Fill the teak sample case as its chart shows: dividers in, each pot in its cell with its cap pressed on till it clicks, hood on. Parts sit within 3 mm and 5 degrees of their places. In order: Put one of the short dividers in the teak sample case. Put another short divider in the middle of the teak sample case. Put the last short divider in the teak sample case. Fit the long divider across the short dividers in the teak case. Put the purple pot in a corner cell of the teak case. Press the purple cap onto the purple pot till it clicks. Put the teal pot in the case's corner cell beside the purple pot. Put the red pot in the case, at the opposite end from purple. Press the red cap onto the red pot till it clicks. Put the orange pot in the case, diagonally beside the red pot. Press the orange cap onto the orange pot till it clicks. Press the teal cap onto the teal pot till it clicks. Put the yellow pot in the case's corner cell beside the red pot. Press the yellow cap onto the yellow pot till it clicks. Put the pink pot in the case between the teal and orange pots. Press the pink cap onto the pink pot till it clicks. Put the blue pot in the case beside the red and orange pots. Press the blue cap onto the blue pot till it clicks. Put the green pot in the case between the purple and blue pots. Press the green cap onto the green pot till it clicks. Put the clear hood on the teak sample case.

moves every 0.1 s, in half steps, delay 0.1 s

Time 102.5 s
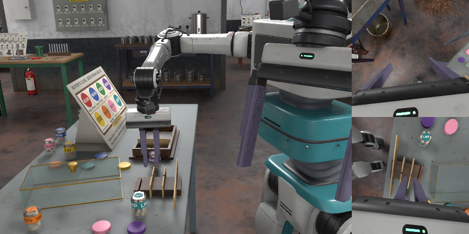C518 R478613489501600501400501501022e495529561 L535554354479595479429500571128e610524343

R500518492
hold
hold
hold
R500514500
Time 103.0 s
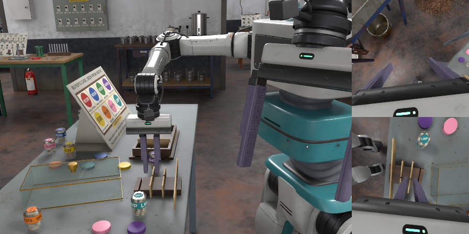C518 R478616487500600500400500504022e494531559 L535554354479595479429500571128e610524343

R500530500
R500536500
R500532500
R500518500
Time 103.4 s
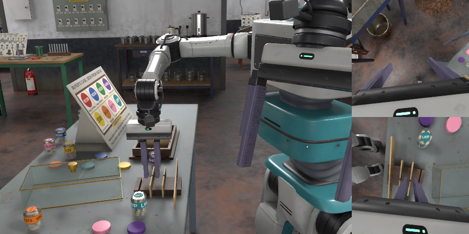C518 R478621487500600500400500504022e494534558 L535554354479595479429500571128e610524343

R500506500
hold
R500500500500500500478
hold
hold
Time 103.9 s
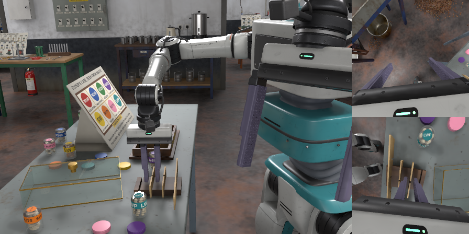C518 R478624487500600500400500504022e494535558 L535554354479595479429500571128e610524343

hold
hold
hold
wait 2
R500480500
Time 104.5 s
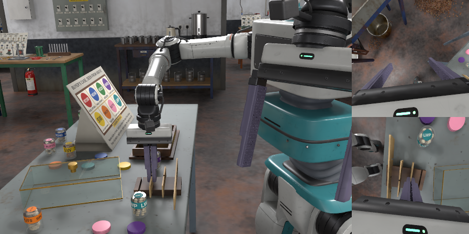C518 R478624487500600500400500504003e494535558 L535554354479595479429500571128e610524343

R500458503
R502440515500492500500
R500434533501484499500
R499446551501476499500
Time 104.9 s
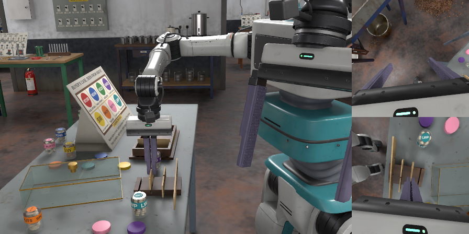C518 R478616489499600500400499502003e494531560 L535554354479595479429500571128e610524343

R500466565500468500500e525476558
R500482571500464500500
R499490572501464499500
R499498572501464499500
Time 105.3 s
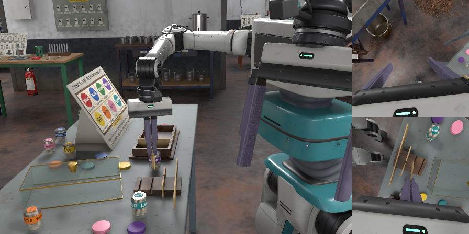C518 R478607501499600499402499479003e500526573 L535553355479595479430500571128e610524343

R497500571501464499500
R499500572501464499500
R500500571500464500500
R500500571500464500500
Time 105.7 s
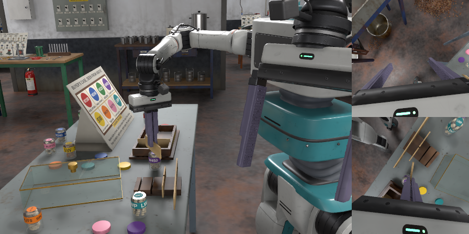C518 R478607517500600500411500453003e508527585 L535554354479595479430500571128e610524343

R499500572501464499500
R499500572503464500500
R499500572501464501500
R500500571500464500500
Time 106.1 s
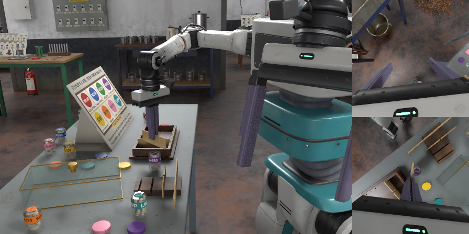C518 R478607533500600500427500431003e518528595 L535554354479595479430500571128e610524343

R497500571500466500500
R497500571501466499500
R499500572501464499500
R500502571501464501500
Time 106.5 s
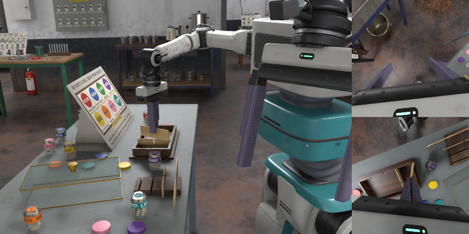C518 R477607549500600500448500415003e529529603 L535554354479595479429500571128e610524343

R500504571501464501500
R499506567500466500500
R498510561500468500500
R499514551501474501500
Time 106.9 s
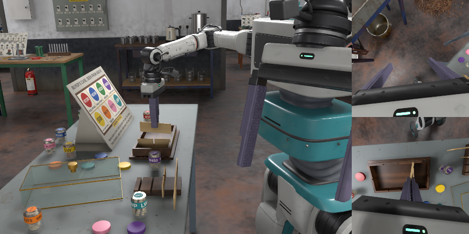C518 R477608564500600499473499404003e538530608 L535554354479595479429500571128e610524343

R499516543501480501500
R500522530501486499500
R501524517501492499500
R500516506501496501500
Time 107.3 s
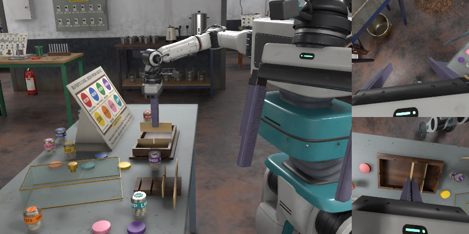C518 R477611573500600500487500401003e542530609 L535554354479595479429500571128e610524343

hold
R500500500
hold
hold
R499504499
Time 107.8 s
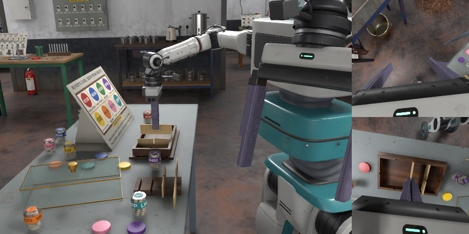C518 R477614574500600500490500400003e542530609 L535554354479595479429500571128e610524343

R497510497499500499500
R499512499
R500508500
R501504501
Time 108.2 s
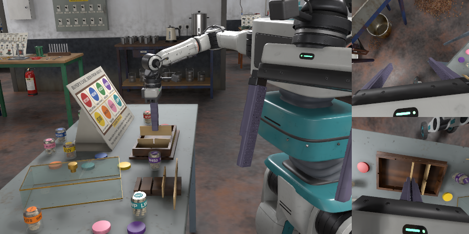C518 R477615574501600500490500400003e541530609 L535554354479595479429500571128e610524343

R500502503
R500502503
R500502503
hold
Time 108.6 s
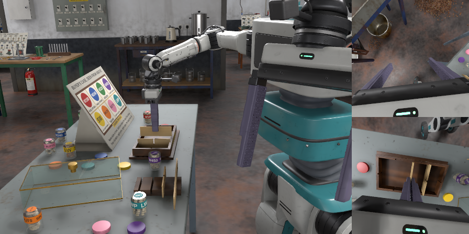C518 R477616574500600500490500400003e541530609 L535554354479595479429500571128e610524343

R500502503
R500504503
R500506500
hold
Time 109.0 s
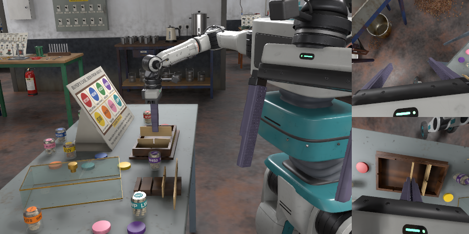C518 R477616574500600499490499400003e541530609 L535554354479595479429500571128e610524343

hold
hold
R500492500501500499500
R499486499500500497500
R499490499500500497500
